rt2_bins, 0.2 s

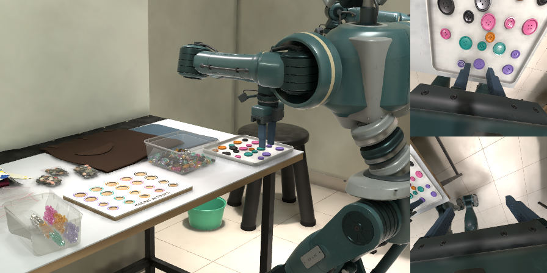R 352 -298 222, 0 0 -100, -5 -100 0, 110. L 354 0 47, 0 0 -100, 13 -99 0, 35. Base. Camera -876 1332 602, 72 -63 -29, -66 -75 1

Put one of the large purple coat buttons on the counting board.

0 128 128 128 128 128 128 0 128 127 114 128 128 128 175 128 128 128
